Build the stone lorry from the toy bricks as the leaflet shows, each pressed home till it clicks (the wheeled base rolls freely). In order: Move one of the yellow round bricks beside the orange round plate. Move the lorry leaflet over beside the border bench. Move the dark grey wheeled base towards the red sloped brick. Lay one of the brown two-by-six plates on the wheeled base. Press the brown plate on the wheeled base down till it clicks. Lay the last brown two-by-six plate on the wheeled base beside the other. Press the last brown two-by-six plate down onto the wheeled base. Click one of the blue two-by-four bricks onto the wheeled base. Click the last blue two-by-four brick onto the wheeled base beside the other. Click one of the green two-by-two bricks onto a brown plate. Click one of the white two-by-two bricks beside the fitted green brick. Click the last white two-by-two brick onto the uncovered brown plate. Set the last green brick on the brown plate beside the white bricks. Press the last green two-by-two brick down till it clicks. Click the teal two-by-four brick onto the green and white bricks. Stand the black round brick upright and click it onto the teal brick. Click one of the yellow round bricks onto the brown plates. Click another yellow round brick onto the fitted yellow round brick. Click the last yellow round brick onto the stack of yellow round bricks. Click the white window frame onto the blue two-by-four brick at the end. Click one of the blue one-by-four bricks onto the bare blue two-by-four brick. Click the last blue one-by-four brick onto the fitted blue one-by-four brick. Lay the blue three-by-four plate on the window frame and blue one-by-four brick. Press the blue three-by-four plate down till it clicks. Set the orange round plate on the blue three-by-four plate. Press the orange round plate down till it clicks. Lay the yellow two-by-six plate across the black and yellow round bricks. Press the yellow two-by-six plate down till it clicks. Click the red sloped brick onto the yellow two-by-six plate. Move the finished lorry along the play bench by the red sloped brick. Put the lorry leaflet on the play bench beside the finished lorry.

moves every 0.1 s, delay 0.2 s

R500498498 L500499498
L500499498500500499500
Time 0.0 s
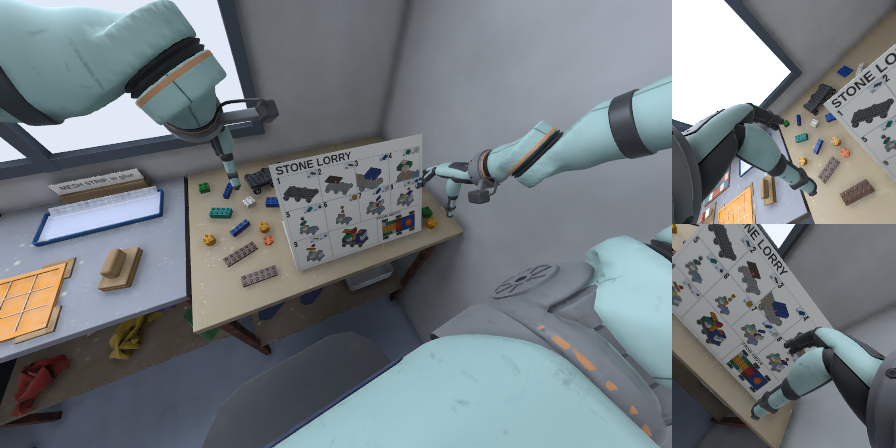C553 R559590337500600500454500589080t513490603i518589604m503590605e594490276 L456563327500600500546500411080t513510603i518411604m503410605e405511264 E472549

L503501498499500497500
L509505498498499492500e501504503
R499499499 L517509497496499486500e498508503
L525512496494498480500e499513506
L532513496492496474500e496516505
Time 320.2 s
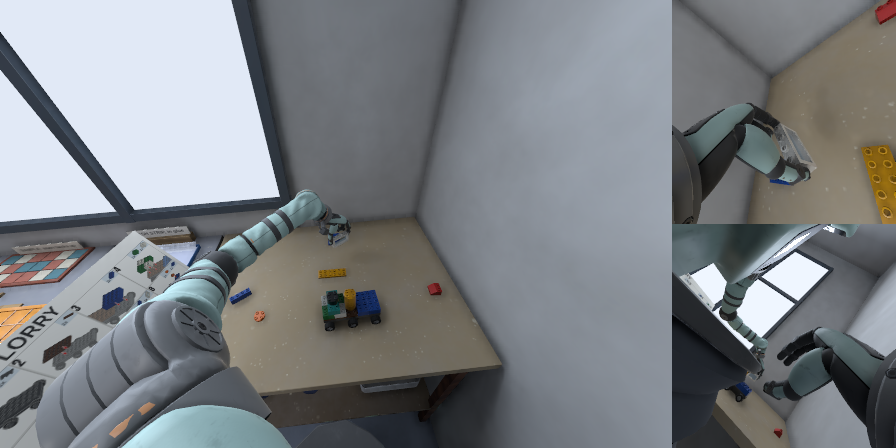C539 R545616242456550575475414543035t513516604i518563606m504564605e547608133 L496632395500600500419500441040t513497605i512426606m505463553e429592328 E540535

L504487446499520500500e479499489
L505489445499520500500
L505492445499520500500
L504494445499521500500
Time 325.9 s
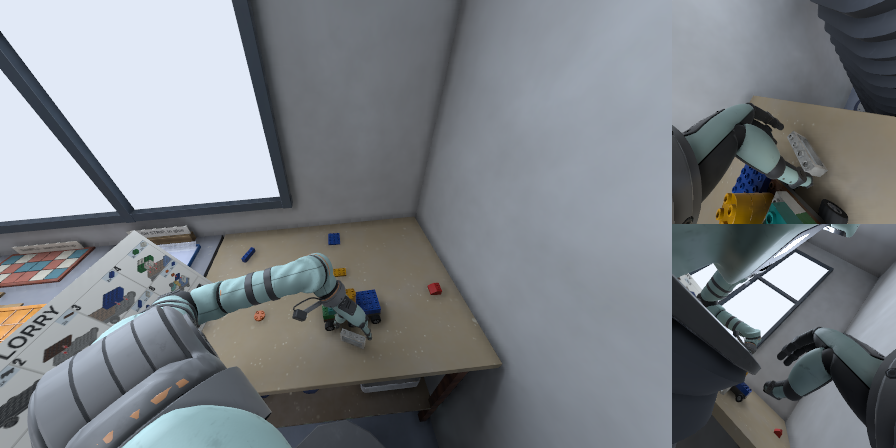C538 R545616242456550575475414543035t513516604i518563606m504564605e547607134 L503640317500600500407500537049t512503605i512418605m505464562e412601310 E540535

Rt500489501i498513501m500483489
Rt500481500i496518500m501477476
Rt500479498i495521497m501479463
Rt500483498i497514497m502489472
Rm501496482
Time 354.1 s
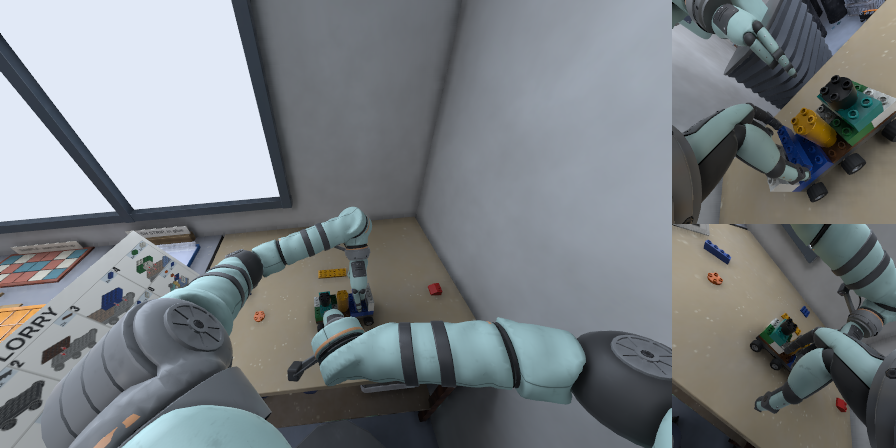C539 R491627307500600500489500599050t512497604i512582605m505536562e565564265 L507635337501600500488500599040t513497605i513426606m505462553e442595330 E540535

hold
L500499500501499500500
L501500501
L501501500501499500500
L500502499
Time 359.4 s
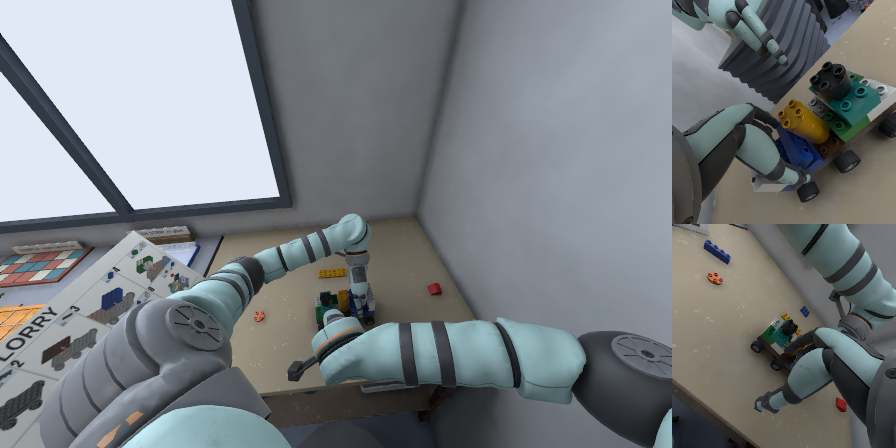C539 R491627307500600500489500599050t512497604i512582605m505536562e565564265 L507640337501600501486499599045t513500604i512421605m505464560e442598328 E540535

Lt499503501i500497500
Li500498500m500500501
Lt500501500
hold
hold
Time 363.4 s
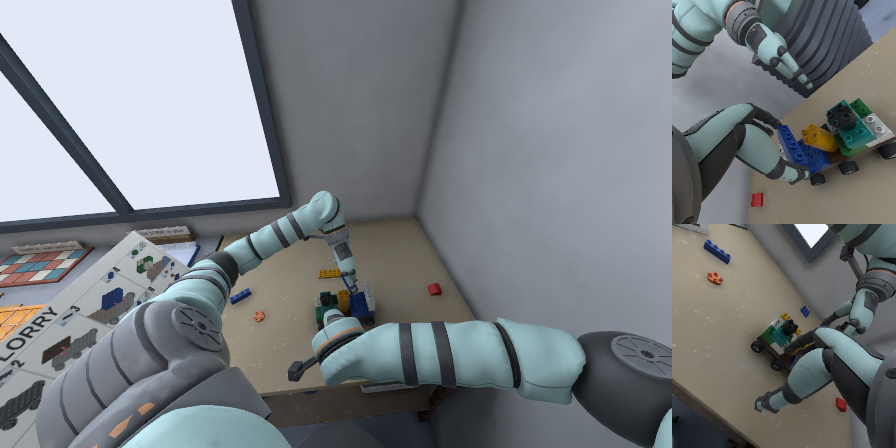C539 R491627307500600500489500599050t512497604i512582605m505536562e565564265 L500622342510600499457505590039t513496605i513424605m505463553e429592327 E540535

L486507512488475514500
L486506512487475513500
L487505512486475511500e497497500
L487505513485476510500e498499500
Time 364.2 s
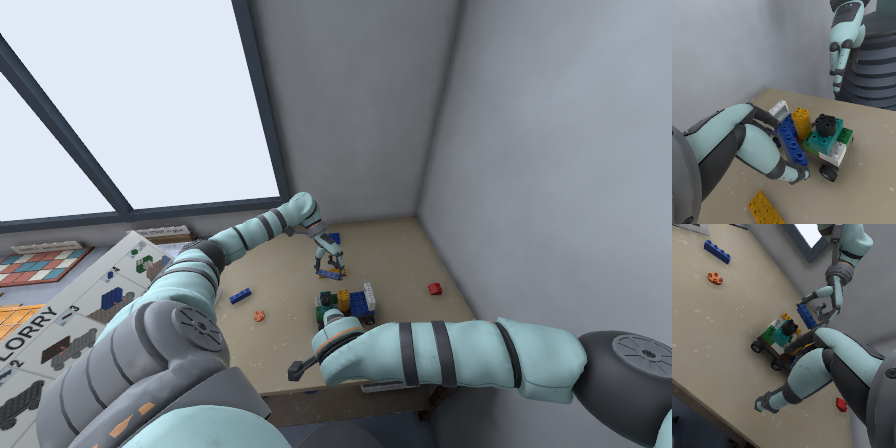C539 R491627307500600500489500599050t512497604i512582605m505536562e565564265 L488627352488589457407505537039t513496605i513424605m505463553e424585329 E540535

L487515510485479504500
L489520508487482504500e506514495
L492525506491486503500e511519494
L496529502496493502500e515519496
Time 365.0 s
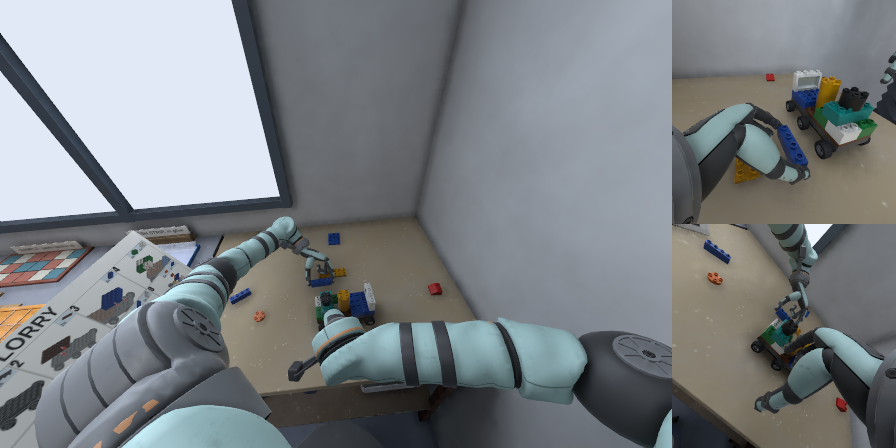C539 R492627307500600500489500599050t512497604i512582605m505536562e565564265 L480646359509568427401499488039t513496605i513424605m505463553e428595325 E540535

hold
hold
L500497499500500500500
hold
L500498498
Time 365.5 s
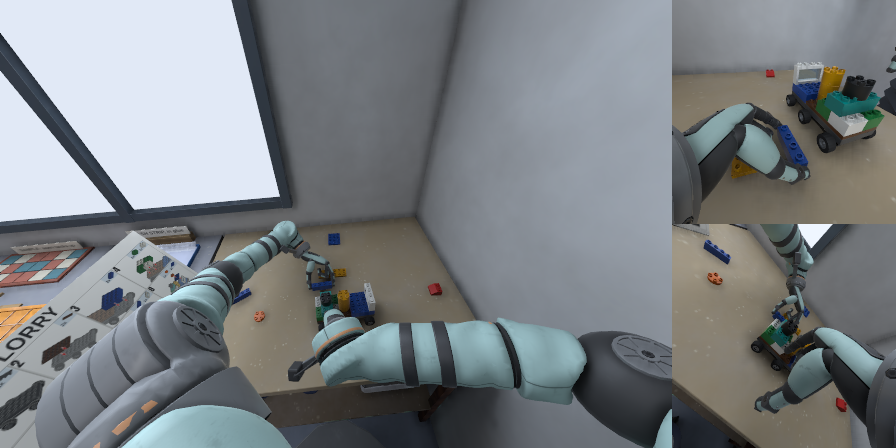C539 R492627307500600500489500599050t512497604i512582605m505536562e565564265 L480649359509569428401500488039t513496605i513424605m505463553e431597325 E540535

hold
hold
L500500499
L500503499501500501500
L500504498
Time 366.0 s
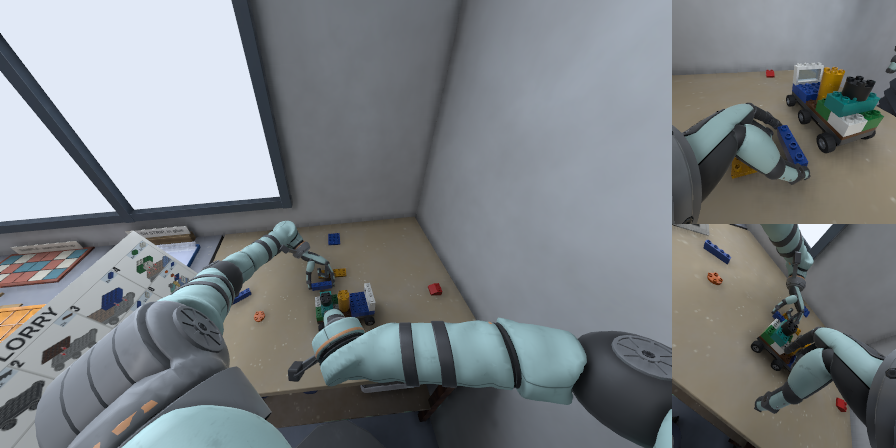C539 R492627307500600500489500599050t512497604i512582605m505536562e565564265 L480649359509568428401500488039t513496605i513424605m505463553e431597325 E540535

L501503498
L501501498
L500499498
hold
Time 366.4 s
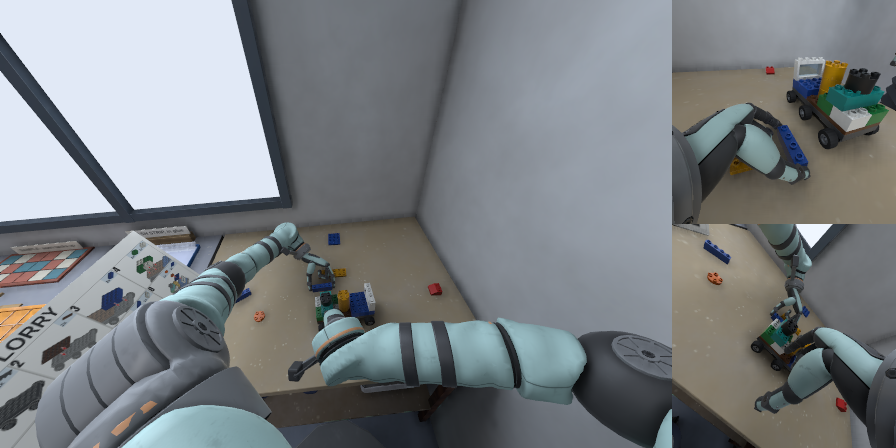C539 R492627307500600500489500599050t512497604i512582605m505536562e565564265 L480651359508569428401499488039t513496605i513424605m505463553e432598325 E540535

hold
Lt501493500i500508500
Lt500498500i500503500
Lt500501500i500499500
Lt500501500
Lt500502500i500498500
Lt500502500i500498500
Lt500505500i500495500m500500501
Lt500505500m500501505
Lm500500505
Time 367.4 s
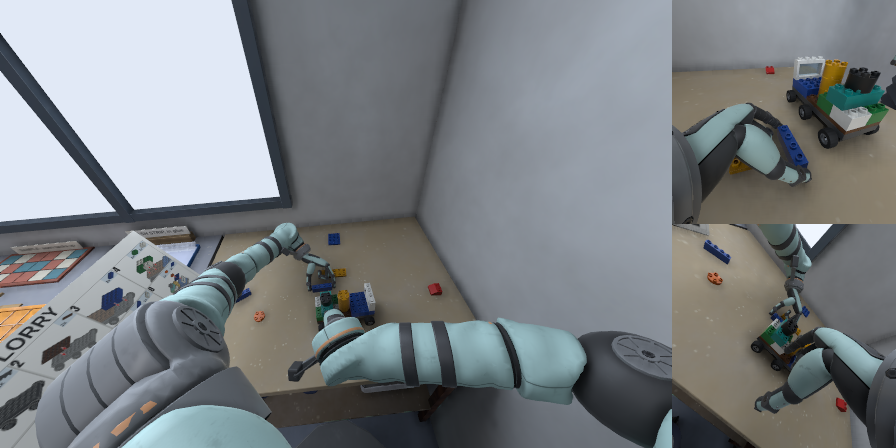C539 R492627307500600500489500599050t512497604i512582605m505536562e565564265 L480652359508569428401499488044t513499604i513421605m505463553e432598325 E540535

Lm500500505
Lm500500505
L500495498
L500490498m500500503
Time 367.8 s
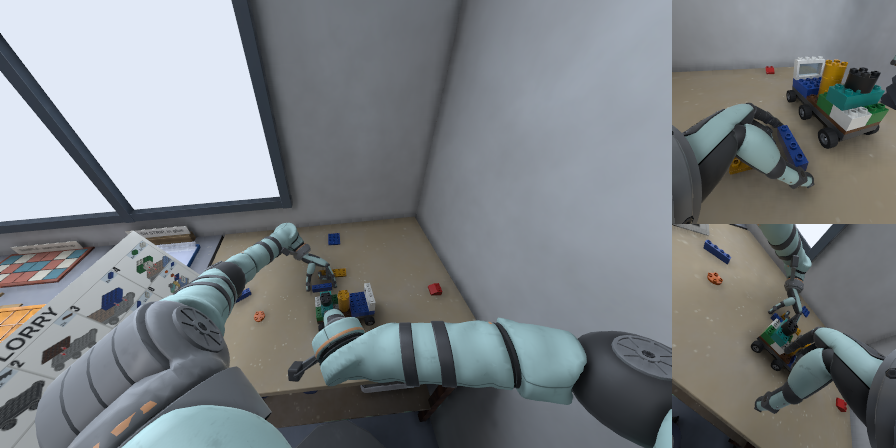C539 R492627307500600500489500599050t512497604i512582605m505536562e565564265 L480652359508569428401499488051t513504604i513417605m505463558e432598325 E540535

L500484499
L500481499
L500484498
L500488498
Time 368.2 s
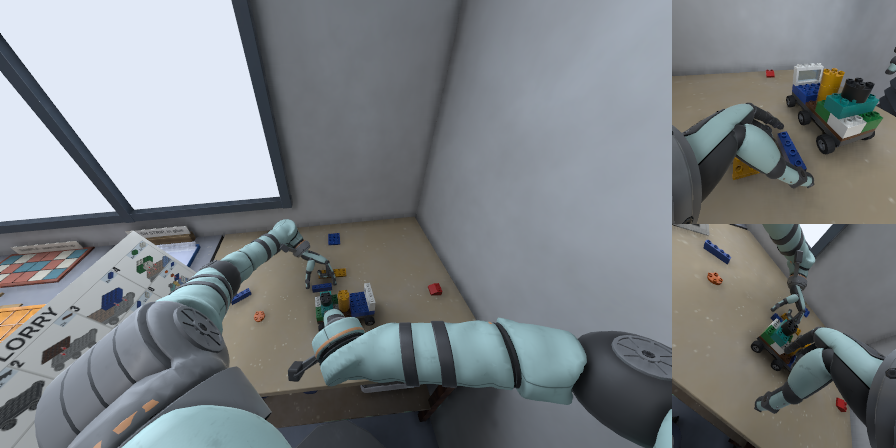C539 R492627307500600500489500599050t512497604i512582605m505536562e565564265 L480647359508569428401499488050t513504605i513417605m505463562e430597325 E540535

hold
hold
L500498499
hold
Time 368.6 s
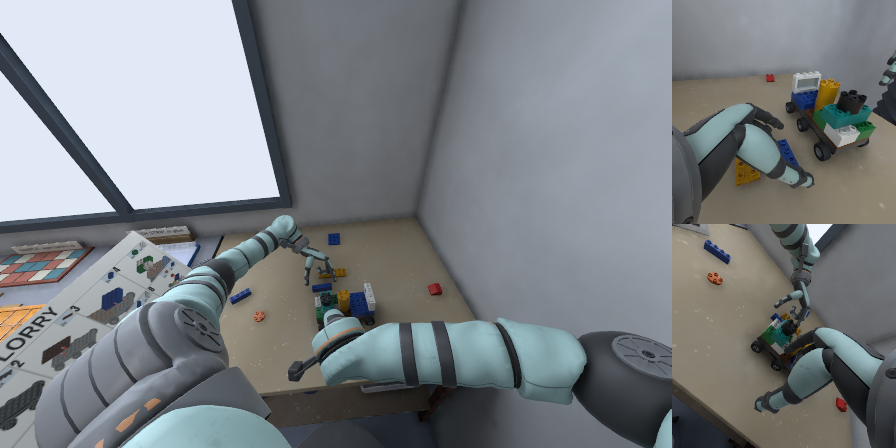C539 R492627307500600500489500599050t512497604i512582605m505536562e565564265 L480644359508569428401499488050t513504605i513417605m505463562e427595325 E540535

L500498498501500500500
L500497498503500500500
L500497498506500500500
L500497497512500501500
L500497496518500502500
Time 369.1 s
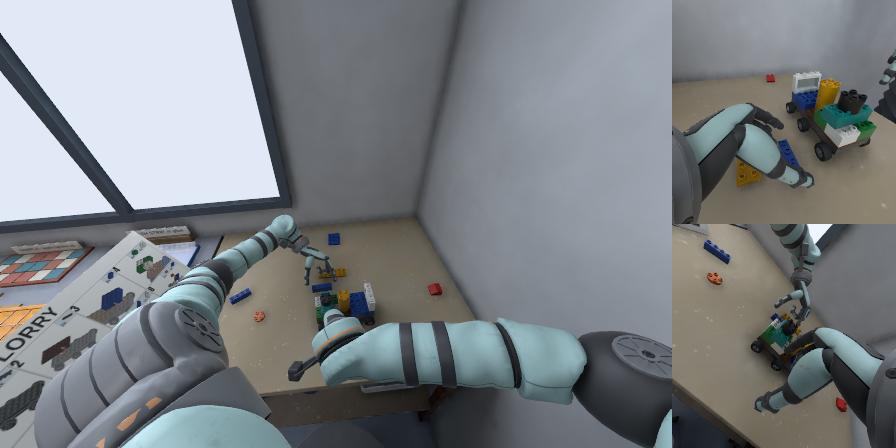C539 R492627307500600500489500599050t512497604i512582605m505536562e565564265 L480644359508571430401499488050t513504605i513417605m505463562e427595324 E540535

L501497495522500503500
L501497495525500503500
L500497495526500503500
L500497495526500503500
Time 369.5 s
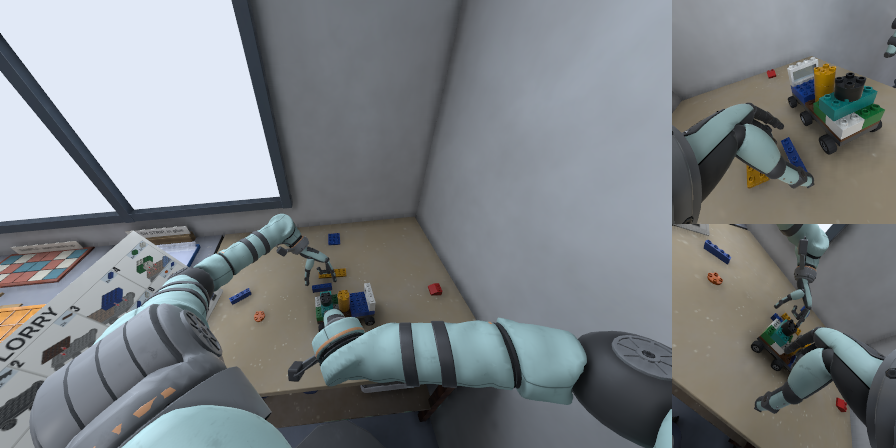C539 R492627307500600500489500599050t512497604i512582605m505536562e565564265 L480644359505588453401499487050t513504604i513417605m505463562e418595319 E540535

L501497496524500502500
L501497496520500502500
L500498497514500502500
L500498498508500501500
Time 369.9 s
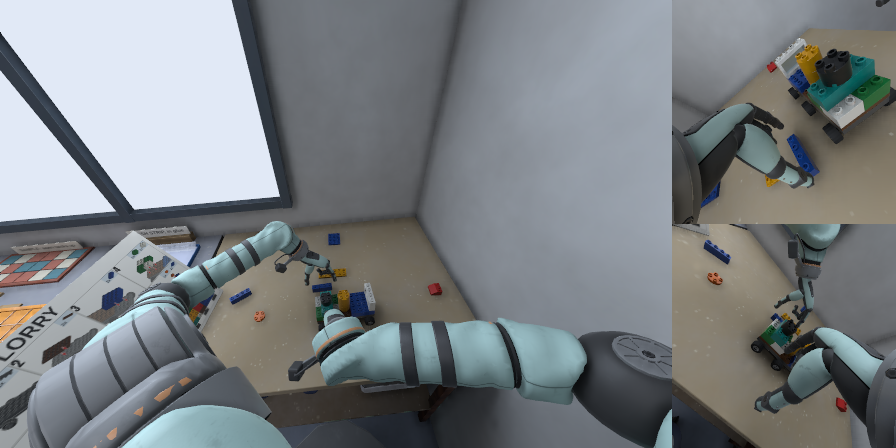C539 R492627307500600500489500599050t512497604i512582605m505536562e565564265 L480643359501599489401500487050t513504604i513417605m505463562e408596310 E540535

hold
L501499498501500500500
hold
L500498499
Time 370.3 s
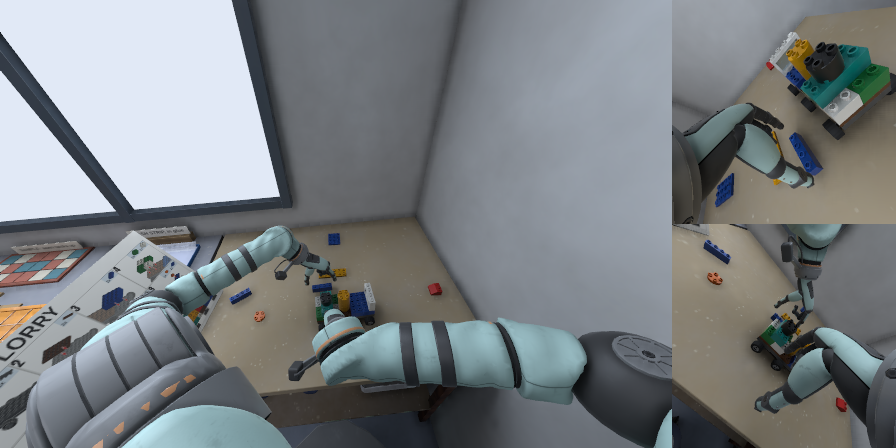C539 R492627307500600500489500599050t512497604i512582605m505536562e565564265 L480643359500600500401500487050t513504604i513417605m505463562e406597307 E540535

hold
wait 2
L500502499
L500506499
L500510499
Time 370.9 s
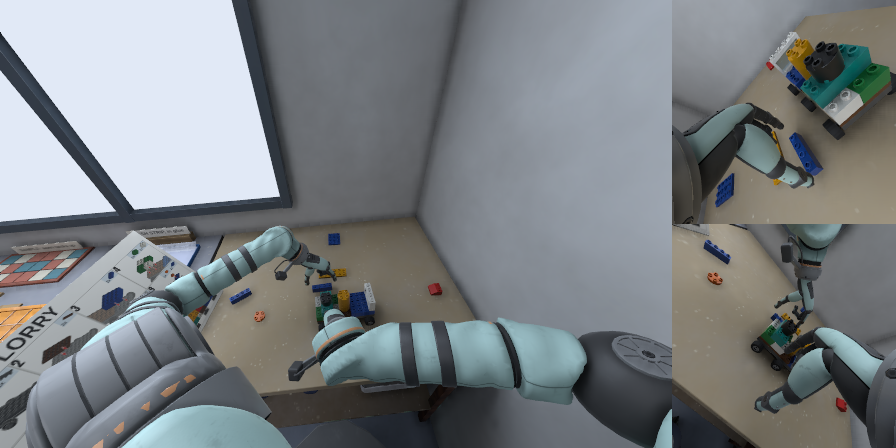C539 R492627307500600500489500599050t512497604i512582605m505536562e565564265 L480643359500600500401500487050t513504604i513417605m505463562e406597306 E540535

L499513499500499500500
L499511499
L500507499
hold
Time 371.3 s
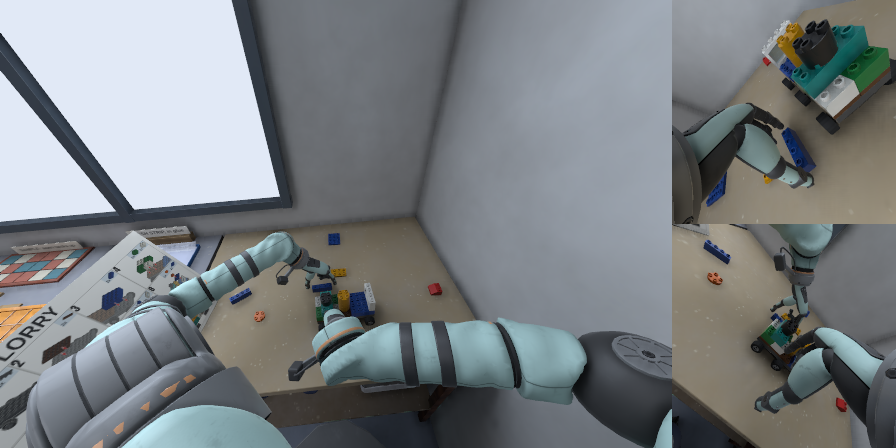C539 R492627307500600500489500599050t512497604i512582605m505536562e565564265 L480649359500600500401500486050t513504604i513417605m505463562e407599305 E540535

hold
Lt500497500i500503500
Lt500495500i500505500
Li500505500
Lt500495500i500505500
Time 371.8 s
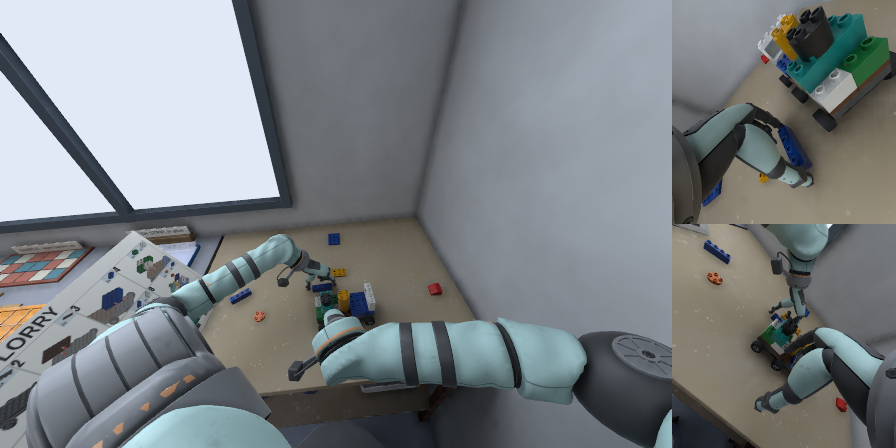C539 R492627307500600500489500599050t512497604i512582605m505536562e565564265 L480650359500600500401500486048t513502605i513419605m505463562e408600305 E540535

Lt500495500i500505500
Li500505500
Li500503500
Lt500492500i500508500m500500498
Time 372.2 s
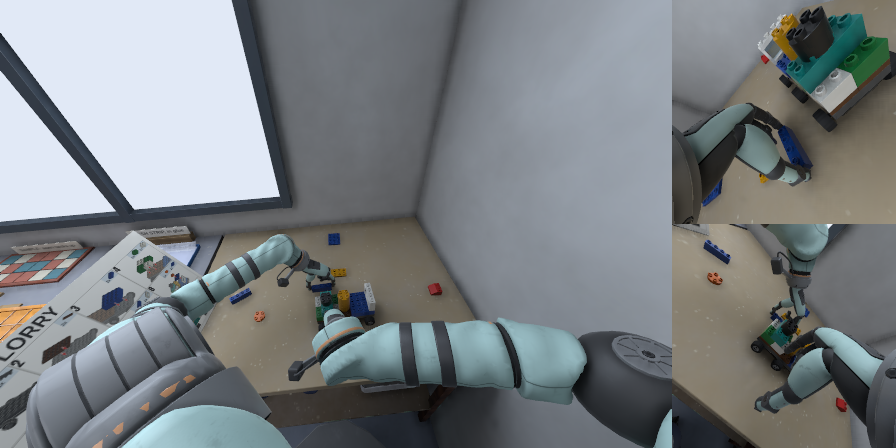C539 R492627307500600500489500599050t512497604i512582605m505536562e565564265 L480650359500600500401500486041t513498604i513424605m505463562e408600305 E540535

Lt500486500i501514500m500500497
hold
Lt500485500i501515500m500500497
hold
Lm500500497
hold
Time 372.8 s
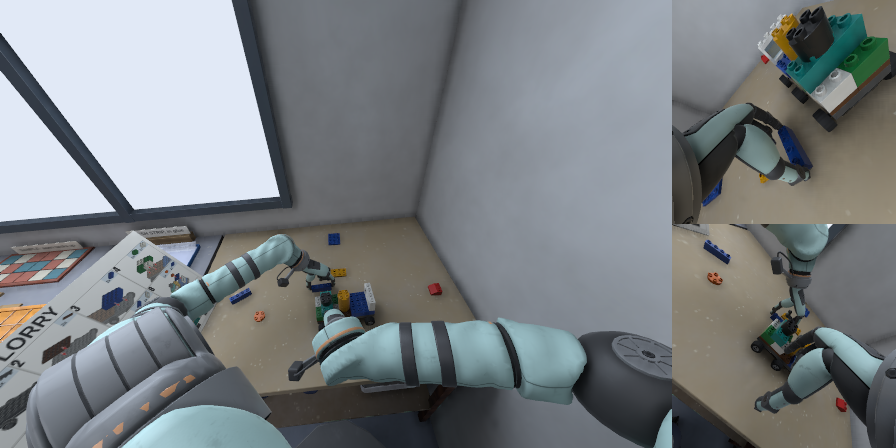C539 R492627307500600500489500599050t512497604i512582605m505536562e565564265 L480650359500600500401500486039t513497605i513426605m505463558e408600305 E540535

hold
R500494500501499500500 L500492499t502484499m500500498
R499489502503498499500t500504500i500496500 L500484498500501500500
R497489509507496499500t500506500i500494500 L501471498500502500500
R496491515511494498500t500506500i500494500 L503461497500505500500m500499498e494483511
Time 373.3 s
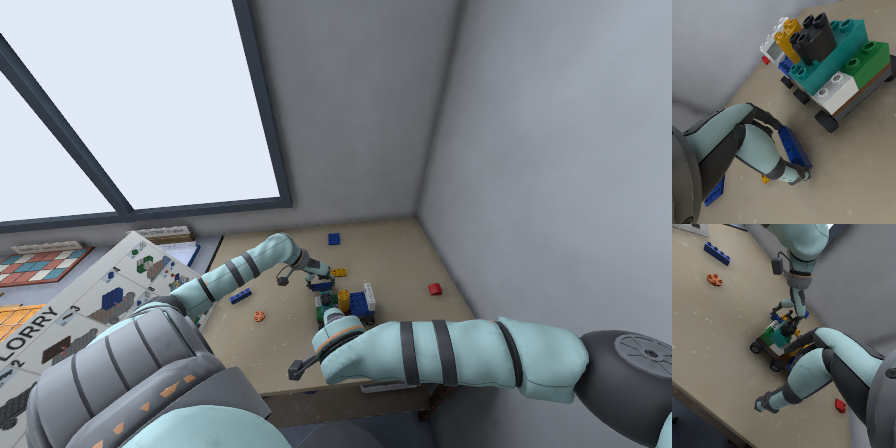C539 R492626307500600501488499599049t512497604i512582605m505536562e565564265 L480648359500600500401500486039t513496605i513425605m505463555e407600305 E540535

R496493519515493498500t500506500i500494500 L507464494500511500500
R495494521516492498500t500506500i500494500 L510471491500516500500
R495494523517492498500i500494500 L511479491500518500500
R495495522517492499500t500504500i500494500e497512498 L512485491499518500500
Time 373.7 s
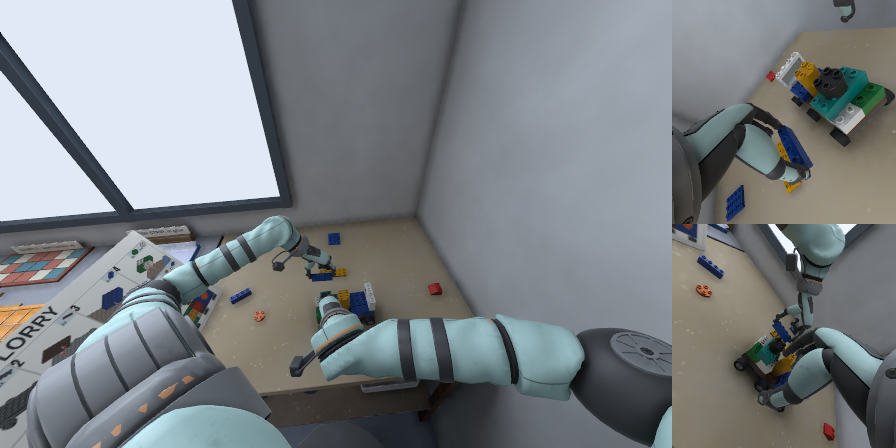C539 R490622316502598519478482596038t512504604i512574605m505536562e564563266 L482634357500600500400500499039t514496604i513425605m505462553e405593310 E540535

R495497522517492500500t500503500i500494500e500519496 L512488490499519500500t500485499
R495499522517491500500t500504500i500495500e500523494 L511489490500519500500
R495499520516492501500t500504500i500495500e499525493 L511490491500518500500
R496500517514493501500t500505500i500495500e498524492 L512491491500518500500
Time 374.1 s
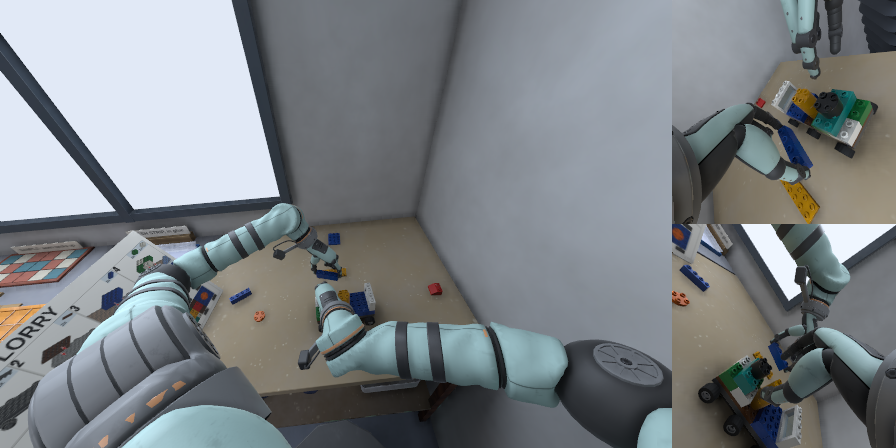C539 R487621327500590543467460585030t512509604i513567605m505536562e563568265 L487628353500600500404500527040t513496604i513425605m505462553e409589316 E540535

R498503512510495501500t500504500i500495500e498521493 L512492490500519500500
R499506505505498501500t500504500i500495500e497515495 L511491490500519500500
R499504501502499500500t500504500i500495500e498509497 L511491491499518500500
R500500499t500504500i500496500e499503499 L511492491499518500500
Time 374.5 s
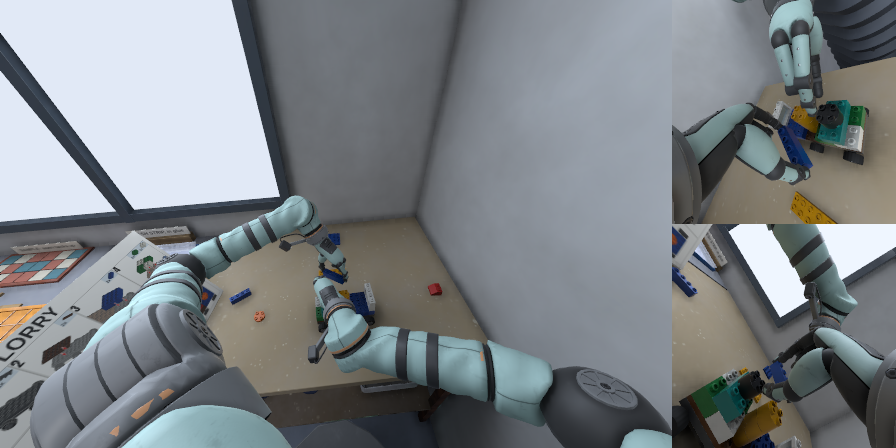C539 R486622335495582558460446574022t512514604i513561605m505536562e563578262 L492625350500600501415499553040t513496604i513425605m505462553e415587322 E540535

Rt500504500i500495500 L511493490500519500500
Rt500504500i500495500 L512492490500518500500
Rt500504500i500495500 L512493491500518500500
Rt500504500i500495500 L511493491500519500500
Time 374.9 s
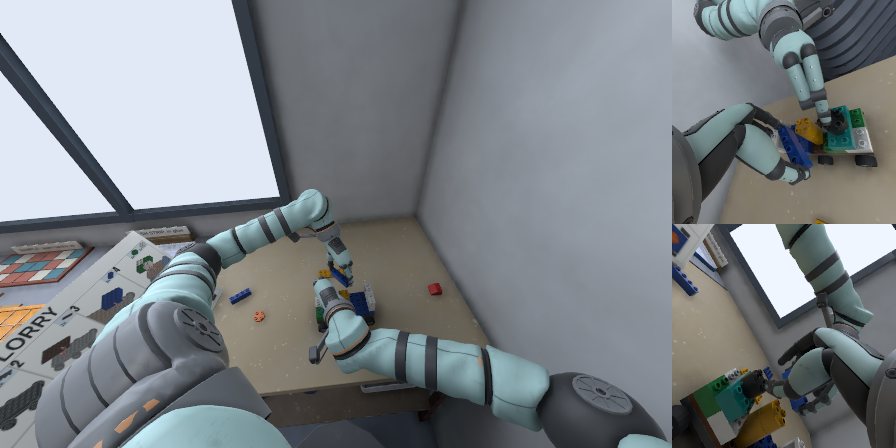C539 R486623335495581558459445573015t513518604i513556605m505536562e563580261 L497622346500600500434500575040t513496604i513425605m505462553e422586327 E540535

R500501499t500504500i500495500 L511494490500518500500
R500505499t500504500i501496500 L511495490500518500500
R500506498t500504500 L511497491500517500500
R500505498t500504500i500498500e498509496 L510500491500516500500
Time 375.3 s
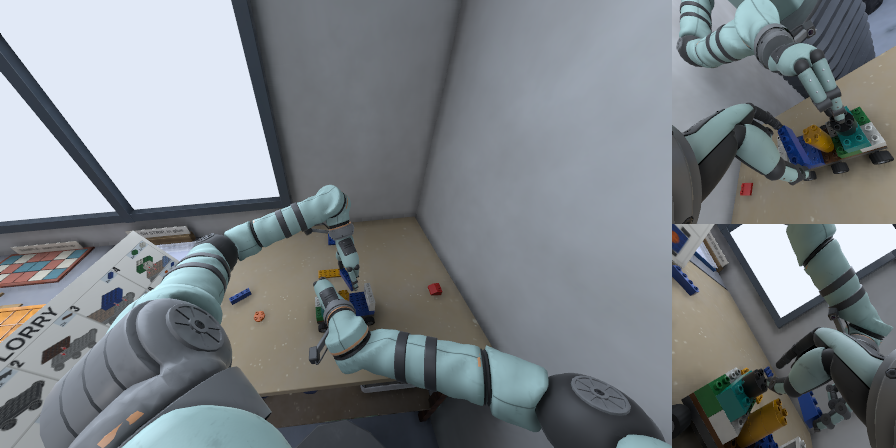C539 R486624335495581558459445573008t513522604i513550605m505536562e562580261 L502620342500600500457500590040t513496604i513425605m505462553e430584332 E540535

R500504499t500504500e498511495 L510508492500516500500
R501504499e498510496 L509515493500514500500
R501503500 L505522495500508500500
Rt501500500i501495498 L502526497500503500500
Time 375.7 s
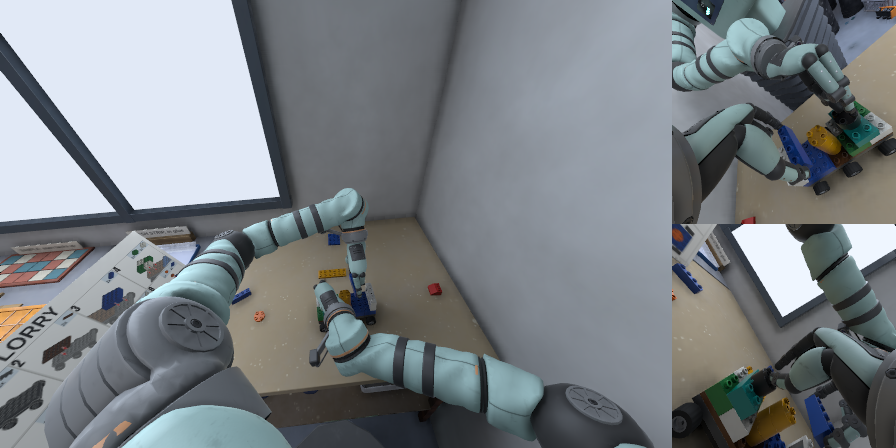C539 R485626335495581558459445573000t512529604i513548606m505536562e562584260 L506622340500600500479500598040t513496604i513425605m505462553e438584335 E540535

Rt501504499i501491497m500500498 L500522499e505518492
Rt501506498i502489496m500500497 L500515499
Rt502506498i502491496 L500507499
R500499498t501503499i501495498m500500497 L500501499
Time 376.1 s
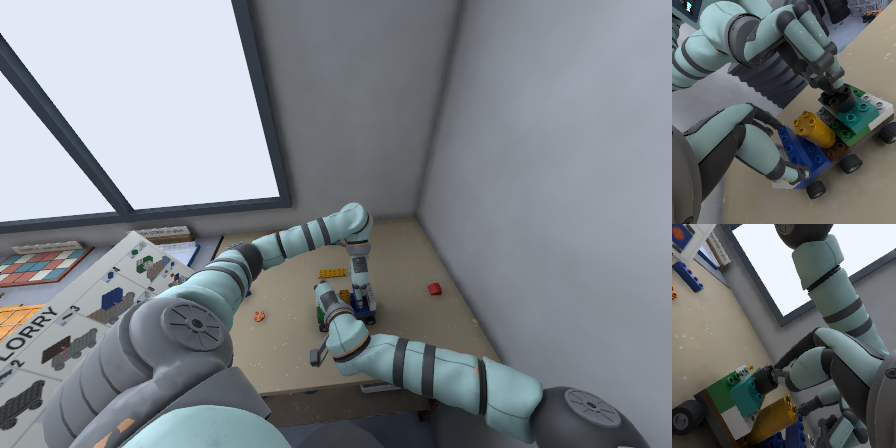C539 R486627335495581558459445573000t513534603i514544604m505536562e561585259 L507632339500600499486501599040t513496604i513425605m505462553e442591332 E540535

Rt500496502i499505501m500500503
Ri499506502 L500498498
hold
Rt501495502
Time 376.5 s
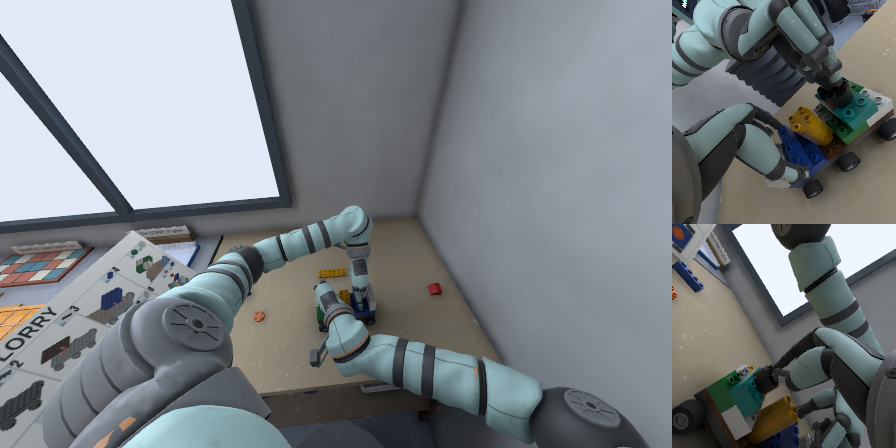C539 R485627335495581558459445573000t512535603i514545605m505536560e561585259 L507635338500600500486500599040t513496604i513425605m505462553e442592331 E540535

Ri499500500
Rt501494502i500499500
Rt501493502
Rt501492502 L502499498500500499500
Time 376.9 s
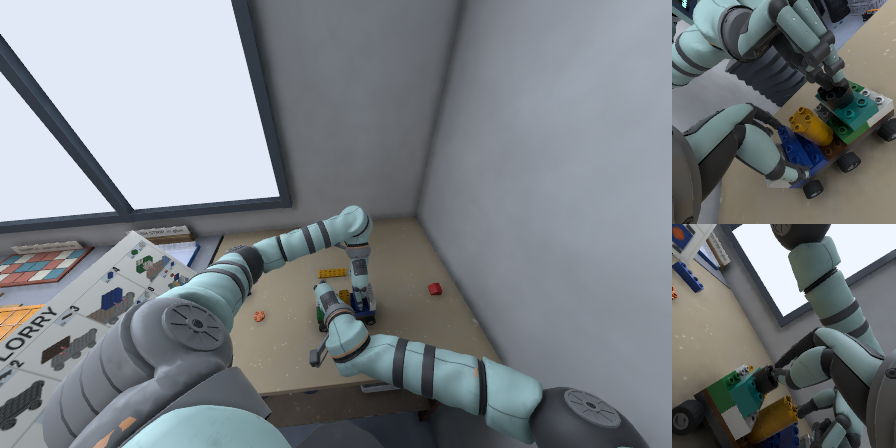C539 R485627335495581558459445573000t512535603i513548606m505536562e561585259 L507635338500600500486500599040t513496604i513425605m505462553e442592331 E540535

L504499497
Rt501491503
Rt501490503 L501499498
L500500498
Rt502489502 L500502499
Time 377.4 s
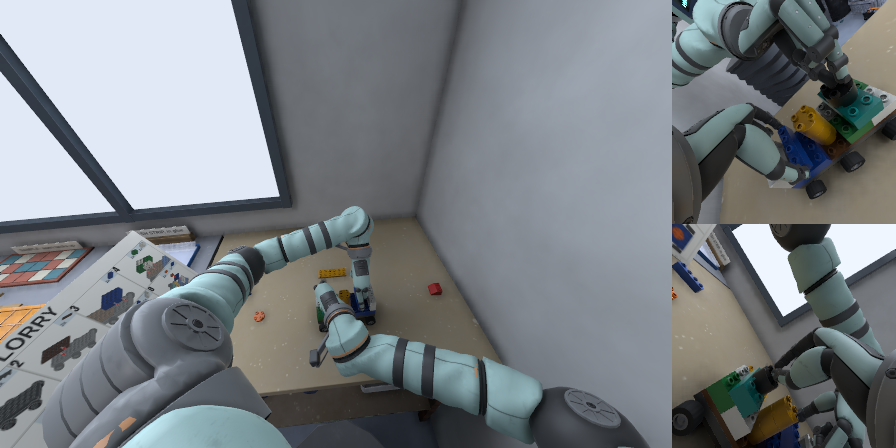C539 R485627335495581558459445573000t512534603i514548606m505536562e561585259 L508635338501600499486501599040t513496604i513425605m505462553e443593331 E540535

L500503499
Rt502488502 L500502499
Rt502488503
Rt502487503
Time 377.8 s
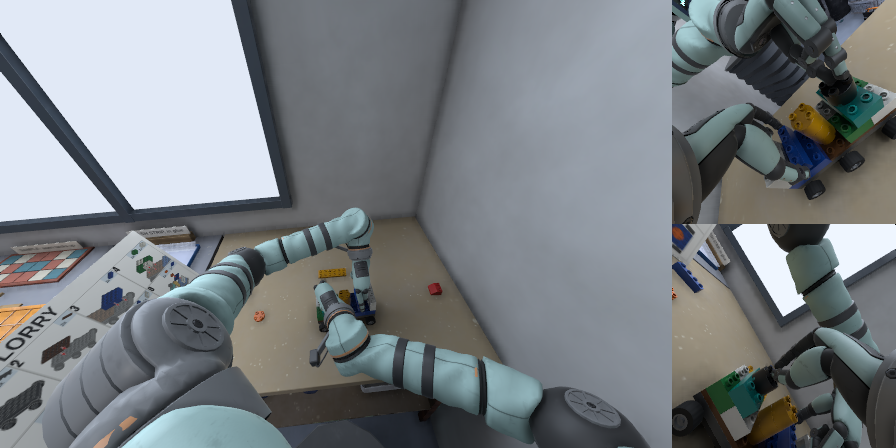C539 R485627335495581558459445573000t512534604i514547606m505536562e561585259 L508636338501600499486501599040t513496604i513425605m505462553e443594331 E540535

hold
Rt502486503
hold
Rt502485503
hold
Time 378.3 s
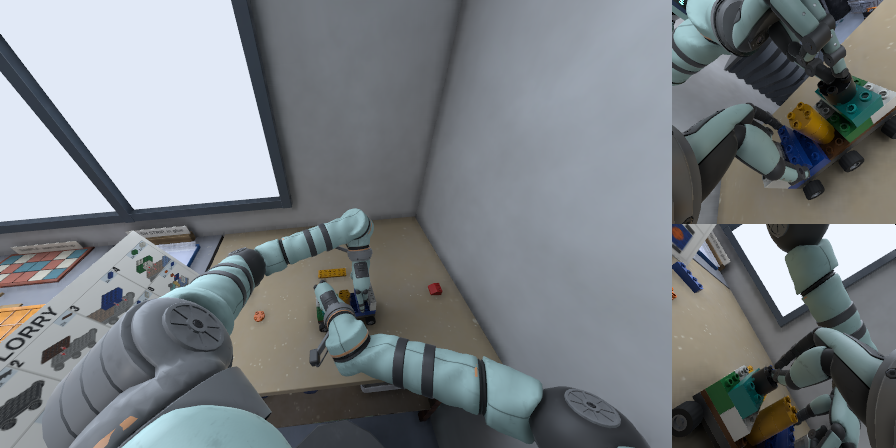C539 R485627335495581559459445573000t512533604i514547606m505536562e561585259 L508637338501600499486501599040t513496604i513425605m505462553e443594331 E540535

hold
Rt503484503 L500497499
L500495499
L500496499500500501500
Rt503483503 L501498498500500502500
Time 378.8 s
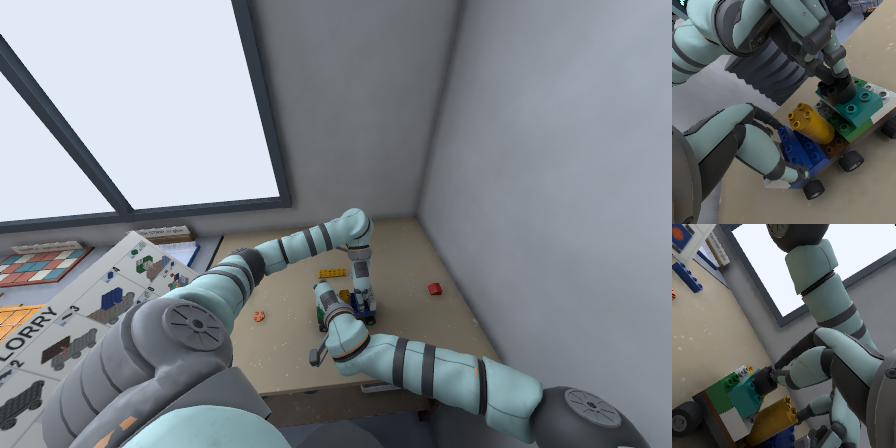C539 R485627335495581559459445573000t512533604i514547606m505536562e561585259 L508636338501600499486501599040t513496604i513425605m505462553e443594331 E540535

hold
L500499499
L500501499
Rt503483502 L500501499
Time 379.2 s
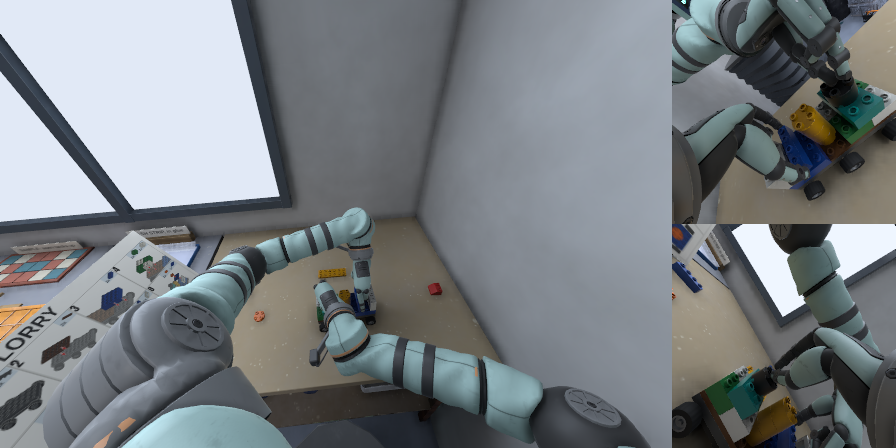C539 R485627335495581559459445573000t512532604i514547606m505536562e561585259 L508636338499600499486501599040t513496604i513425605m505462553e444593331 E540535

Rt503482502 L500500499
hold
hold
hold
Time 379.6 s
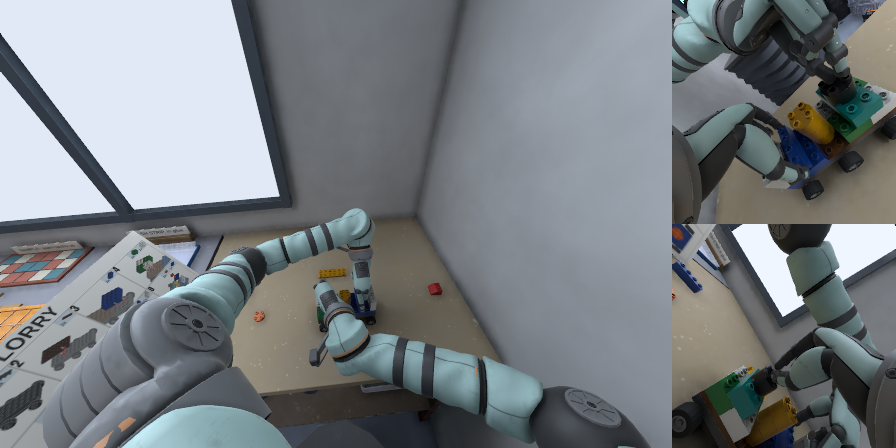C539 R485627335495581559459445573000t512532604i514547606m505536562e561585259 L509637338499600499486501599039t513496604i513425605m505462553e444593331 E540535

hold
Rt504482503 Lt500493500i500508500
Lt499500500i500501500
Lt500501500i500499500
Lt500501500i500499500
Lt500502500i500498500
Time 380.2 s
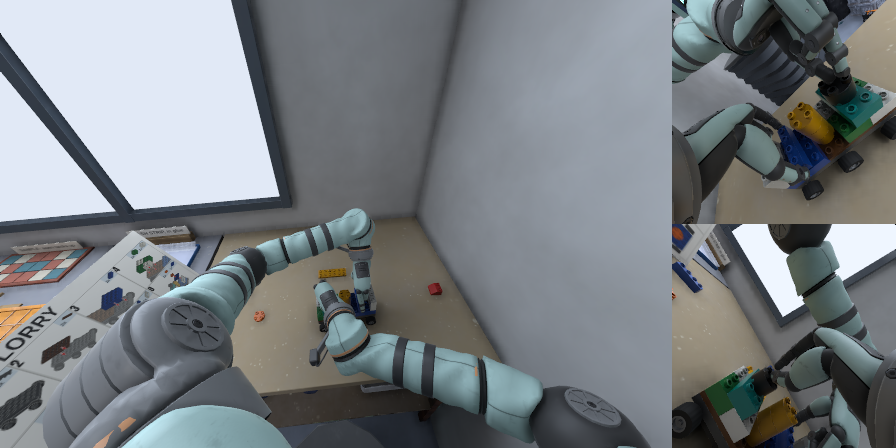C539 R485627335495581559459445573000t512532604i514547606m505536562e561585259 L509637338499600499486501599041t512497604i513424605m505462553e444593331 E540535

Lt500503500i500497500
Lt500506500i500494500m500501503
Li500496500m500500505
Lt500503500m500500505
Lm500500505
L500495498m500501504
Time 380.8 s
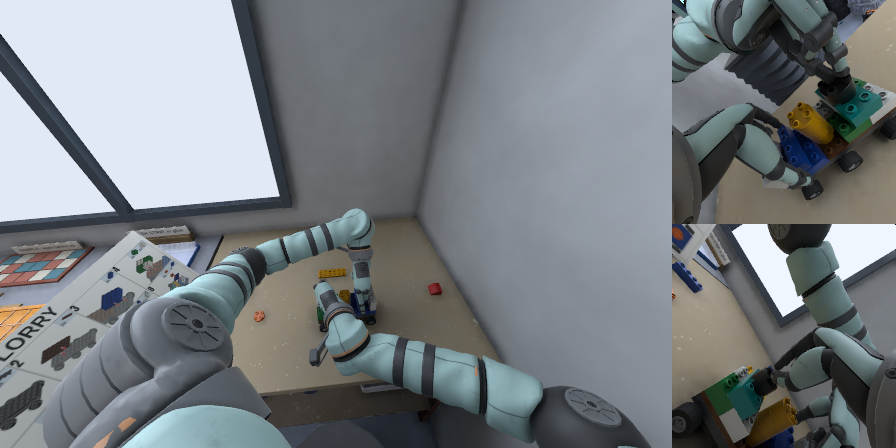C539 R485627335495581559459445573000t512531604i514547606m505536562e561585259 L508637338499600499486500599050t512503604i512418605m505463556e444594331 E540535

L499490499m500501504
Rt505483504 L499487499501501499500
L499485499
L499488499
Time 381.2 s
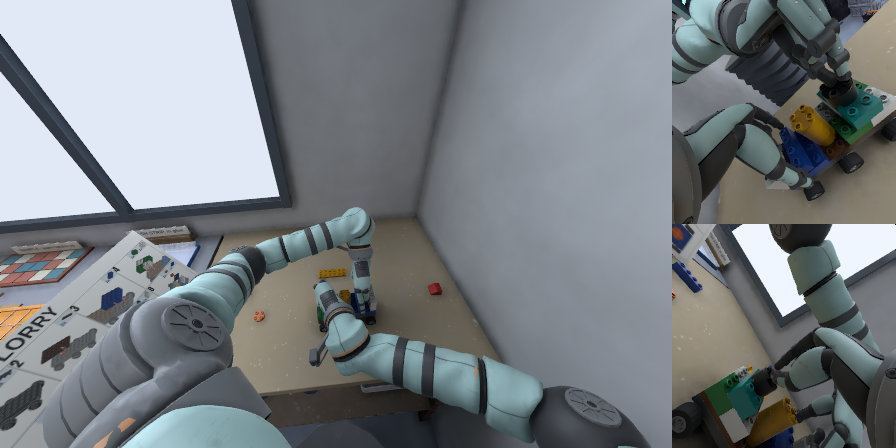C539 R485627335495581559459445573000t512531604i514547606m505536562e561585259 L508635338499600499486500599050t512504604i512418605m505463561e443592332 E540535

L499494499
hold
Rt503481502
Rt502481502 Lt500493500i500506500
